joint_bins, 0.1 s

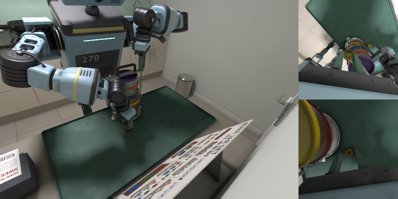R joints 113 23 -106 87 -77 64 -41, 516 -52 50, -5 24 -97, 98 20 0, 40. L joints 131 29 -87 109 110 -96 -58, 411 91 268, 0 0 -100, 65 -76 0, 27. Torso joints 451. Base. Camera 953 -312 572, -60 53 -59, 61 79 9

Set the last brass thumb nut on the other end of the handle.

125 127 127 126 126 126 127 93 128 128 128 128 128 128 128 0 128 128 128 128
